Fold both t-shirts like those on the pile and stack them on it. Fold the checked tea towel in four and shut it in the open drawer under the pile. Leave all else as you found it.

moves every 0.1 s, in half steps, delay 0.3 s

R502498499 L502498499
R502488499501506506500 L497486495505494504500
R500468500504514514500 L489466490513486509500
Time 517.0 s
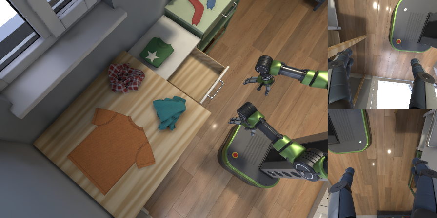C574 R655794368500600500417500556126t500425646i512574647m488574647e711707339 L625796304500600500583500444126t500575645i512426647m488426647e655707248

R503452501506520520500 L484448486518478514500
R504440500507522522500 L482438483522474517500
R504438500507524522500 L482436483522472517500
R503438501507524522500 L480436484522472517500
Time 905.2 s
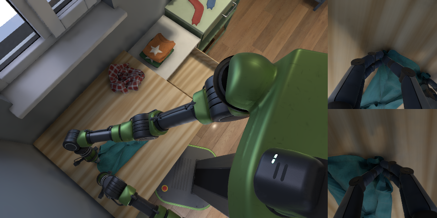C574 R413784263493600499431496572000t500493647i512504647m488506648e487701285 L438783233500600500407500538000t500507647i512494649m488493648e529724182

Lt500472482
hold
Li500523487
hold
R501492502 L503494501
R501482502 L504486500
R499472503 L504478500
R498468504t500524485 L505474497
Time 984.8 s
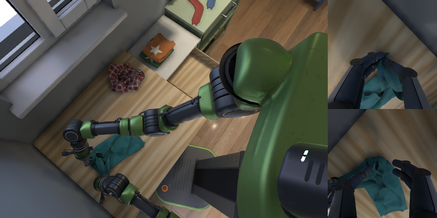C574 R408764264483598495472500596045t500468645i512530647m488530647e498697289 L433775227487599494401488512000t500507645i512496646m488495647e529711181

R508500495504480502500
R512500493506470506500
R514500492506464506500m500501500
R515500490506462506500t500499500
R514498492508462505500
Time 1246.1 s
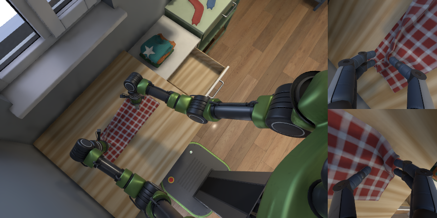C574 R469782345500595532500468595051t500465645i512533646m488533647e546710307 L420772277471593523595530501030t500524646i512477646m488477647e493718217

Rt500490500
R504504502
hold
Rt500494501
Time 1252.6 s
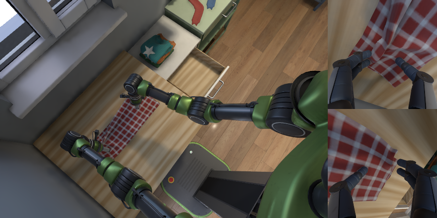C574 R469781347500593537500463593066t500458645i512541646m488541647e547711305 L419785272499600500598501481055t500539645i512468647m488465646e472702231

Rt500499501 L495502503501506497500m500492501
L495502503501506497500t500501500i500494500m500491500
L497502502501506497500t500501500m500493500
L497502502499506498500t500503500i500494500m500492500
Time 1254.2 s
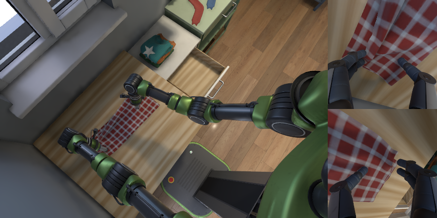C574 R469781347500593537500463593065t500458645i512541646m488541647e547711305 L416785274499600500596501472073t500544645i512456647m488452646e465694235

L508502497503500501500t500507501i500496501m500503501
R502498499500500500500 L502498499500500500500m500503501
Lt500509500i500495500
Lt500507500m500503500
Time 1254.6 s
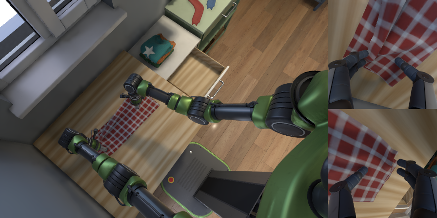C574 R469781347500593537500463593065t500458645i512541646m488541647e547711305 L416785274498600501596502472061t500537645i512461646m488455646e467696235

R502500499 Lt500506500i500499500
hold
hold
Rt500499500 Lt500501500
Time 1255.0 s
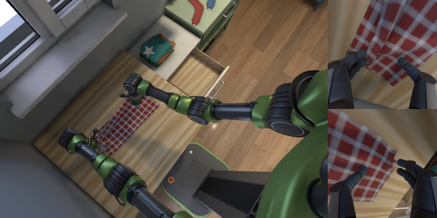C574 R469781347500593536500464593066t500457646i512541646m488541647e547711306 L415785274498600501596503472071t500545645i512456647m488458647e467696235

L506500499500500500500
L506502499501500502500t500499500m500500501
hold
Rt500499500 Lt500498500
hold
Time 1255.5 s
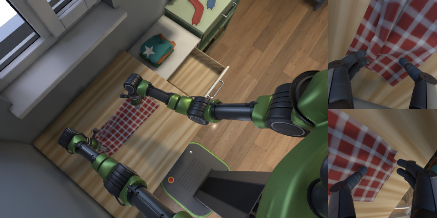C574 R469781347500593537500463593066t500458646i512541646m488541647e547711305 L415785274497600501596503472073t500547645i512456647m488458646e467696234

Lt500498500
hold
Rt500499500 Lm500500499
Lt500498501
hold
Rt500499500 Lt500497501
Rt500499500 L503504498
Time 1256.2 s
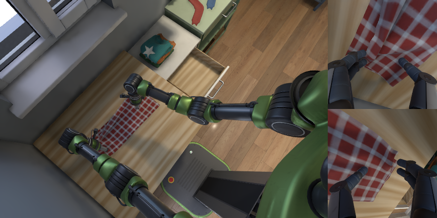C574 R469781347500593537500463593066t500458645i512541646m488541647e547711305 L415785274497600501596503472072t500546645i512456647m488457647e468697234

Rt500500501 Lt500498500
Rt500500501 Lt500499500i500499500m500498501
Rt500499500 Lt500501500i500498500m500496501
Rt500500499 L505502497499502503500i500499500m500497501
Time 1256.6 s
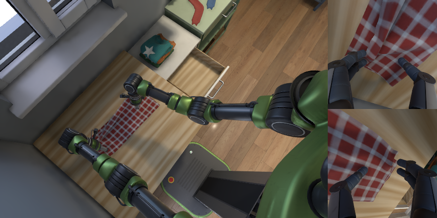C574 R469781347500593537500463593066t500458645i512541646m488541647e547711305 L416785274498600501596503472071t500545646i512456647m488457646e468697234

L507502496499504503500t500505500i500496500m500493501
L508504495500506500500t500503500i500499500m500496500
L508504495t500509500i500495500m500491500
L510504494500504500500t500506499i500499499m500495499
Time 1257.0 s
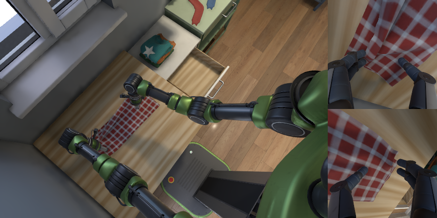C574 R469781347500593537500463593065t500458645i512541646m488541647e547711305 L416785274497600501596503471073t500545646i512455647m488455647e468697234

L510502494500504500500t500512499i500494500m500488499
Rt500499501 L510502494500506500500t500508499i500499500m500492499
L508502495t500514499i500493500m500486499
L508502495500504500500t500507499i500498500m500491499
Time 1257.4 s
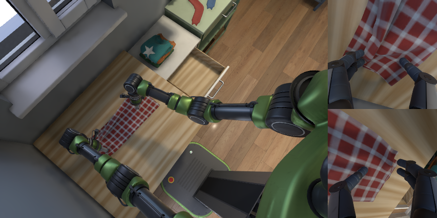C574 R469781347500593537500463593065t500458645i512541646m488541647e547711305 L416785274497600501595503469080t500548646i512452647m488451647e469698233

L508502495500504500500t500512499i500493500m500487499
L508502495t500508499i500497500m500492499
L508502495499504498500t500511499i500493500m500490499
L510502494499504498500i500496500
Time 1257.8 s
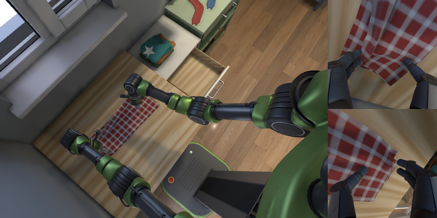C574 R469781347500593537500463593066t500458646i512541646m488541647e547711305 L417785273497600501594503467096t500558645i512447647m488442646e470700233

L510502494t500509499i500494500m500492499
L510502494500504500500
L510502496t500507499i500495499m500495499
L508502497i500495500m500500501
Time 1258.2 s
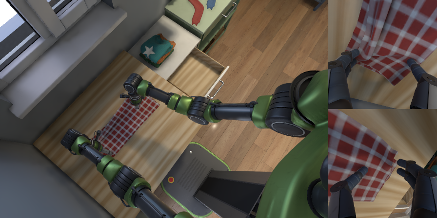C574 R469781347500593537500463593065t500458646i512541646m488541647e547711305 L418785272498600501593502464113t500567644i512441647m488433645e471701232

L508504497500502500500i500495500m500503502
Lt500501501m500505502
L505504497t500499501
Rt500500499 Lt500496502i500501500
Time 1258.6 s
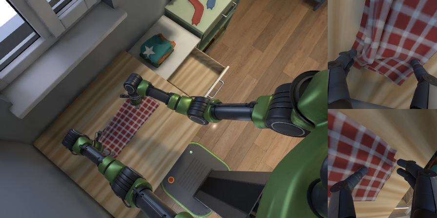C574 R469781347500593537500463593065t500458646i512541646m488541647e547711305 L419786272498600501593502463125t500574643i512435647m488428645e472702232

Lt500490503i500504501m500505502
Lt500484504i500508502m500509503
L503504498499502503500t500481504i500511502m500512503
Lt500484504i500509502
Lt500489502i500505500m500507501
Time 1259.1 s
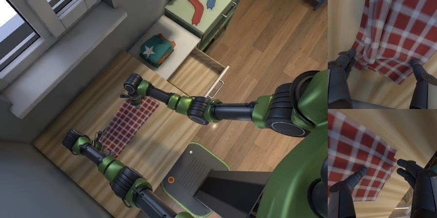C574 R469781347500593537500463593065t500458645i512541646m488541647e547711305 L420785271499600501593501463123t500573645i512434647m488431647e472702232

Rt500500501 Lt500495501i500501500m500502500
L501508497501500502500t500498500i500498499m500499499
hold
Lt500499500
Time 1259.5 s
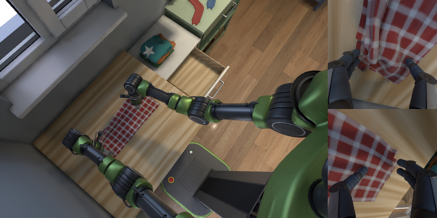C574 R470781347500593537500463593065t500458645i512541646m488541647e547711305 L420785271499600500593501462105t500563647i512442649m488439648e472702232

hold
Lt500499500i500499499m500499499
R501494502 L497502502502498503500t500499500i500498499
R503482501 L488494507504496507500t500499500
R502472499 L480486513505492508500t500499500i500499500
R502466499 L479480515508490509500
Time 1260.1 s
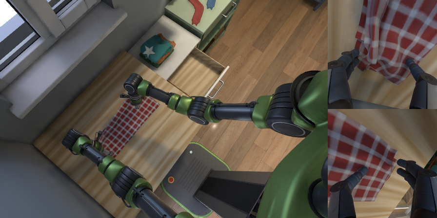C574 R469781347500593537500463593065t500458646i512541646m488541647e547711305 L420785271499600501593501462107t500563646i512441648m488439647e472702232

R502466499 L482476513509486511500
R502468499498502501500 L488476510512484511500t500504500i500494500m500495500
R502472499496506500500 L491478508512480511500t500505500
R502474499496510500500 L493478507512478511500
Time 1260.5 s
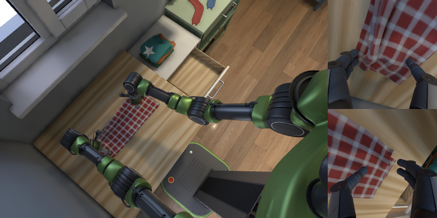C574 R469778347500593537500463593066t500458646i512541646m488541647e547712305 L417784273496600503594505466108t500563646i512439647m488438647e472702232

R499476498494514501500 L494478506514478510500
R499476498492516503500t500499500i500501500m500501500 L499478506515478512500t500499500m500501500
R496478498491518501500t500498500i500502500m500502500 L502478503514476510500t500491500i500508500m500510500
R496478498491516501500 L505476504513474509500t500488500i500511500m500512500
